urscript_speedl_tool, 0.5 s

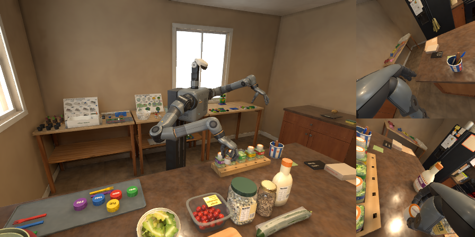R 296 524 867, -1 100 0, 89 1 -46, 32, tips 17 21 124, 26 70 125, 6 70 124, -13 42 57. L 727 343 1491, 0 100 -1, -87 1 50, 96, tips 17 13 122, 29 -106 123, 6 -107 125, -18 -107 121. Base. Camera 701, 0 32 95, 100 -1 0

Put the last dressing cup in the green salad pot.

speedl(in_tool([0.283, 0.078, -0.010, 0.00, -0.01, -0.72]), a=5) # right
rq_move(208) # right
set_thumb([0.000, 0.000, 0.000]) # right
set_index([0.000, 0.000, 0.000]) # right
set_middle([0.000, 0.000, 0.000]) # right
set_ring([0.000, 0.000, 0.000]) # right
speedl(in_tool([0.000, 0.000, 0.000, 0.00, 0.00, 0.00]), a=5) # left
rq_move(0) # left
set_thumb([0.000, 0.000, 0.000]) # left
set_index([0.000, 0.000, 0.000]) # left
set_middle([0.000, 0.000, 0.000]) # left
set_ring([0.000, 0.000, 0.000]) # left
set_base([0.000, 0.000, 0.000])
